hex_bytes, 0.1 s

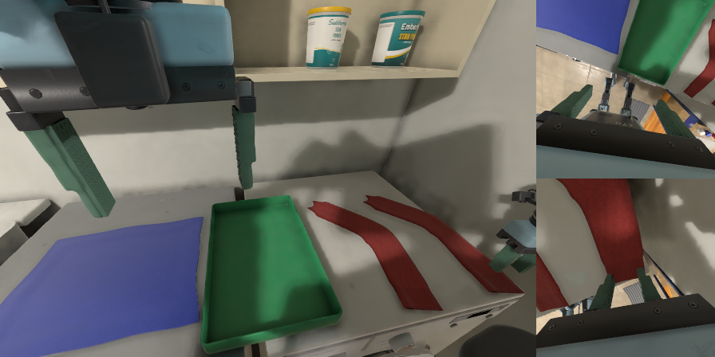R 539 398 251, 0 100 1, 100 0 -3, 40. L -80 100 140, 0 100 0, 95 0 32, 110. Base. Head -18 33. Camera 1304, 0 55 84, 100 0 0

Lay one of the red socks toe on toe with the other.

812804860800800800A2E800800800800800800000800800800800800
